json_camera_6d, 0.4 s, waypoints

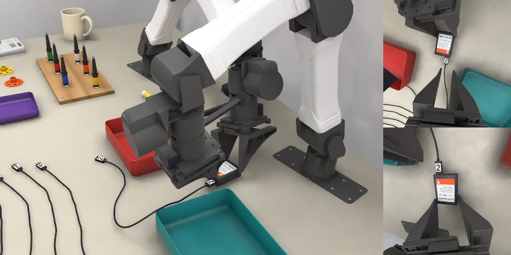R 82 77 879, 6 96 27, -70 -15 70, 47. L 35 75 793, 5 66 75, 58 60 -56, 24. Camera 557, 3 -84 -54
{"right": {"position": [0.082, 0.077, 0.879], "rotation": [-0.716, 0.233, -0.659, -0.696, -0.154, 0.701], "gripper": 0.047}, "left": {"position": [0.035, 0.075, 0.793], "rotation": [0.814, -0.460, 0.355, 0.579, 0.595, -0.557], "gripper": 0.024}}

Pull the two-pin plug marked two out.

{"right": {"position": [0.079, 0.074, 0.883], "rotation": [-0.727, 0.224, -0.649, -0.684, -0.155, 0.712], "gripper": 0.044}, "left": {"position": [0.022, 0.088, 0.826], "rotation": [0.820, -0.500, 0.278, 0.557, 0.583, -0.592], "gripper": 0.024}}
